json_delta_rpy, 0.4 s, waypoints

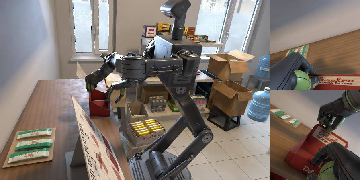R 379 41 64, 35 11 -93, 94 -3 35, 25, tips 15 27 124, 21 67 125, 5 67 127, -13 68 122, -28 69 109. L 508 43 132, 19 -17 -97, -91 -41 -10, 0, tips 13 -43 123, 17 -53 126, 6 -45 63, -10 -43 56, -22 -42 51. Base. Camera 500 1037 597, -22 -88 -42, -97 21 7

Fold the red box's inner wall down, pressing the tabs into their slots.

{"right": {"position": {"x": -1.1, "y": -6.5, "z": 24.6}, "rotation": {"roll": 0.3, "pitch": 0.9, "yaw": 0.0}, "grip": 0.27, "thumb": {"thumb_x": 0.0, "thumb_y": -1.0, "thumb_z": 0.0}, "index": {"index_x": 0.0, "index_y": 0.5, "index_z": -0.3}, "middle": {"middle_x": -0.2, "middle_y": 0.2, "middle_z": -1.4}, "ring": {"ring_x": 0.0, "ring_y": -0.1, "ring_z": 0.0}, "little": {"little_x": 0.0, "little_y": 0.6, "little_z": 0.0}}, "left": {"position": {"x": -0.5, "y": 2.3, "z": 10.4}, "rotation": {"roll": 0.0, "pitch": 0.1, "yaw": 0.1}, "grip": 0.04, "thumb": {"thumb_x": 0.9, "thumb_y": 13.1, "thumb_z": 0.7}, "index": {"index_x": -1.1, "index_y": -13.4, "index_z": 0.2}, "middle": {"middle_x": 0.0, "middle_y": -0.5, "middle_z": 1.5}, "ring": {"ring_x": -0.1, "ring_y": 0.9, "ring_z": 1.4}, "little": {"little_x": 0.7, "little_y": 0.9, "little_z": 0.7}}}
